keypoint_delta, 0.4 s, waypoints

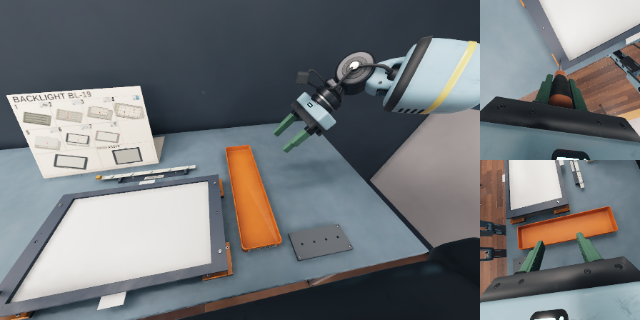R 119 274 359, -63 77 -11, -18 -1 98, 62. L -513 287 38, 0 100 0, 84 1 -53, 29. Base. Head -10 45. Camera 489, 0 70 71, 100 0 0

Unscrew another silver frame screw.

R500500500 L500501503460500508539500495 B500500500
